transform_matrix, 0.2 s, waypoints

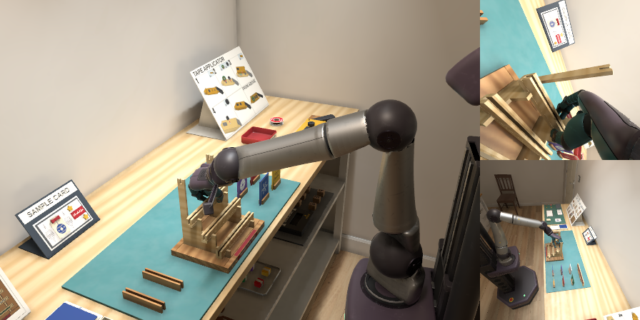R 537 -81 123, -8 -56 -83, 98 -17 2, 25, tips 15 26 124, 24 67 125, 6 67 125, -10 40 65, -22 39 59. Base. Camera 160 902 796, 25 -84 -47, -96 -27 -2
matrix: 0.154 0.985 -0.079 0.537 0.814 -0.172 -0.556 -0.081 -0.561 0.021 -0.828 0.123; gripper: 0.025; thumb: 0.015 0.026 0.124; index: 0.024 0.067 0.125; middle: 0.006 0.067 0.125; ring: -0.010 0.040 0.065; little: -0.022 0.039 0.059
base: 0.000 0.000 0.000

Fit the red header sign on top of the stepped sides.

matrix: 0.154 0.985 -0.079 0.537 0.814 -0.172 -0.556 -0.081 -0.561 0.021 -0.828 0.140; gripper: 0.026; ring: -0.010 0.040 0.066; little: -0.021 0.039 0.059
